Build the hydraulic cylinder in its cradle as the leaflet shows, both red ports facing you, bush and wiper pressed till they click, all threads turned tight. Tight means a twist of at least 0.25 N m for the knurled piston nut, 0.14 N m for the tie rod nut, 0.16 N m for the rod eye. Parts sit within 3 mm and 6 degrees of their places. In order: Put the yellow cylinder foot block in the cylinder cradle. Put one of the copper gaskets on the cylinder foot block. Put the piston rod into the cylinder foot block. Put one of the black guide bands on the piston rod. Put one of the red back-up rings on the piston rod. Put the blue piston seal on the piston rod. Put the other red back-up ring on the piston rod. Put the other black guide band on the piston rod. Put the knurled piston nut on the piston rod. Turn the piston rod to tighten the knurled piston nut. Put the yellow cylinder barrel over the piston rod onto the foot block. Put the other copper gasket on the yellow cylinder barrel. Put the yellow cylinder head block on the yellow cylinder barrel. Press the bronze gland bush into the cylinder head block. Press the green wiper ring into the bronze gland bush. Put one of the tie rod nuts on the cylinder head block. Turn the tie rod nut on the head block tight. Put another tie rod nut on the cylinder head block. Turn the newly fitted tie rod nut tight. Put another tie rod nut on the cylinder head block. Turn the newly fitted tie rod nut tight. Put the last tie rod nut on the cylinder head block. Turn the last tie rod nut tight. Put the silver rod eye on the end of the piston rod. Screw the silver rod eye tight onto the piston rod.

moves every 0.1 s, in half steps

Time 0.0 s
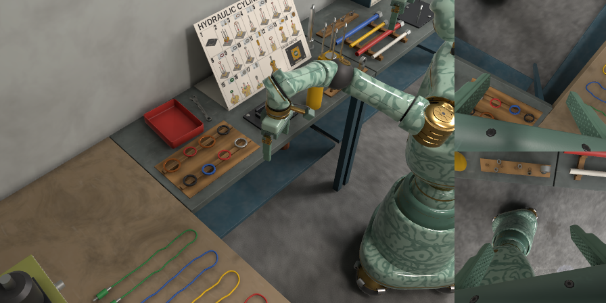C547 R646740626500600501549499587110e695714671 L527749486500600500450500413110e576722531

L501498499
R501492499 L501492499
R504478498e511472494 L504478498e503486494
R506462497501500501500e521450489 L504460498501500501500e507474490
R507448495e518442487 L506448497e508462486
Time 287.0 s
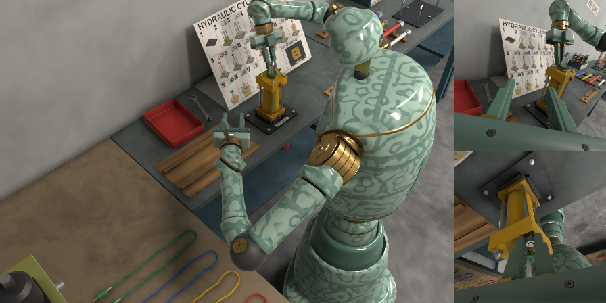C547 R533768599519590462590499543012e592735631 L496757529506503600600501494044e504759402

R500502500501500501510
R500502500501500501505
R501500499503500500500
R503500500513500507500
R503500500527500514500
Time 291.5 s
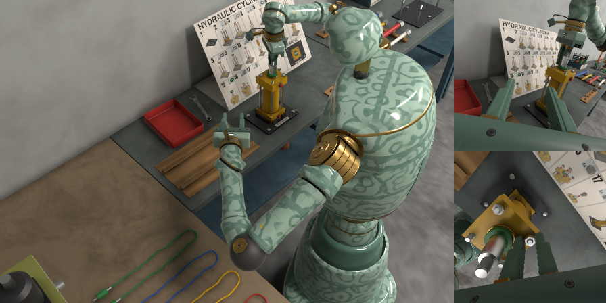C547 R533768599499600501476499597017e594734632 L496757529506503600600501494044e504759402

R500500500500450500500
R500500500500408500500
R501498499500390500500
R501498499500386500500
R500500500500384500500
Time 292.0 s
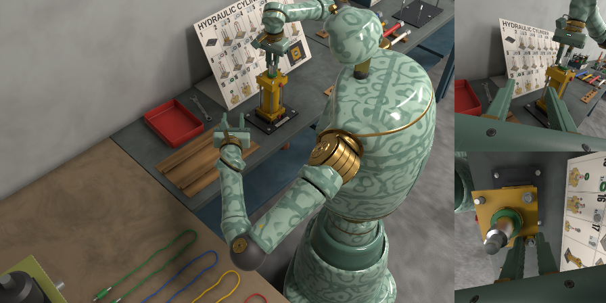C547 R533768599500600501414499551017e595730633 L496757529506503600600501494044e504759402

R500500500500384500500
R500498500501386501500
R500498500501386501500
R501498499500384500500
R501498499500384500500
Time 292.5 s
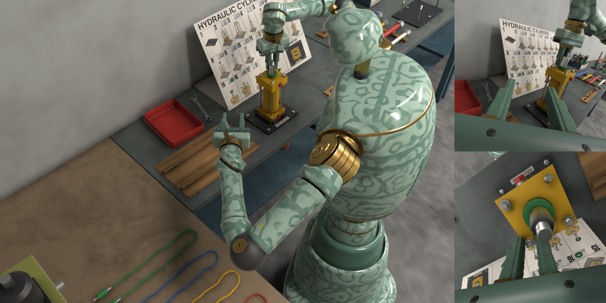C547 R533768599500600501415500447017e596725633 L496757529506503600600501494044e504759402

R500498500500384500500
R500500500500384500500
R501500501500386500500
R503498500500386500500
R501498499500384500500
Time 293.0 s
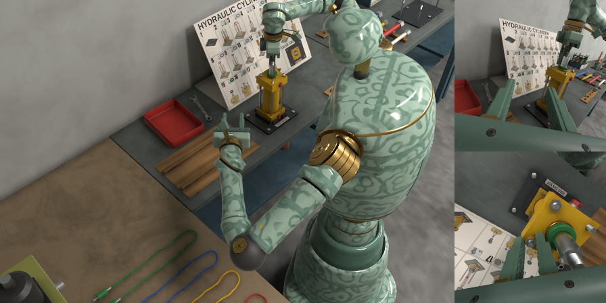C547 R533768600500600501507501400017e597721633 L496757529506503600600501494044e504759402

R501500499500384500500
R500500500500386500500
R500498500499386501500
R500498500499384501500
R501498499501384501500
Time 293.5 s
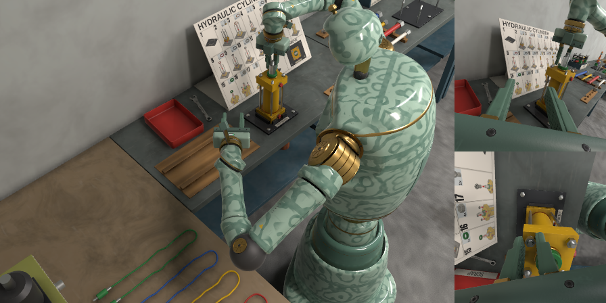C547 R533768600499600500592501461017e598718633 L496757529506503600600501494044e504759402

R501500499501386501500
R500498500500384500500
R500498500501384499500
R500498500500394500500
R501500499500434500500
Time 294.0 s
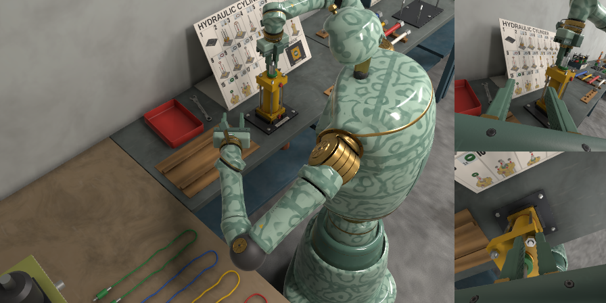C547 R533768599499600501579500562017e598715632 L496757529506503600600501494044e504759402

R501500499500476500500
hold
hold
R501500501500500500483
hold
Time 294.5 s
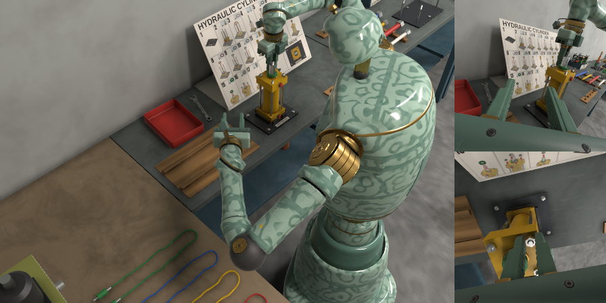C547 R533768600499600501572500570012e598714632 L496757529506503600600501494044e503759402

hold
hold
R500500500500510500500
R500500500500550500500
R500500500500592500500e501502501
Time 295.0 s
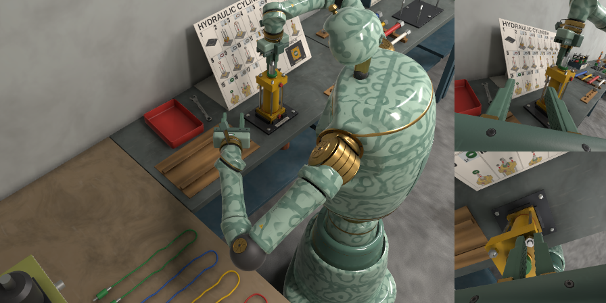C547 R533768600500600501587500549012e598715633 L496757529506503600600501494044e504759402

R500500500500610500500
R500500500500614500500
R500500500500616500500
R500500500500616500500
R501500499500616500500
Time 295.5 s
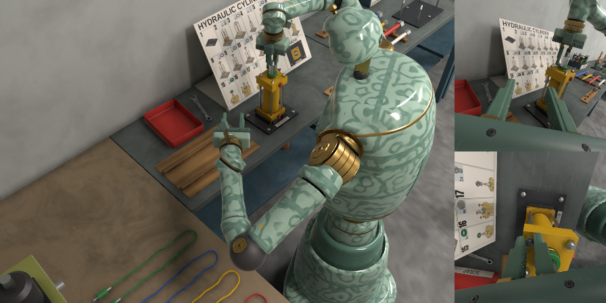C547 R533768599500600501584501446012e597717633 L496757529506503600600501494044e503758402

R503500500500614500500
R503500500500614500500
R503500500500616500500
R503500500500616500500
R501500499500616500500
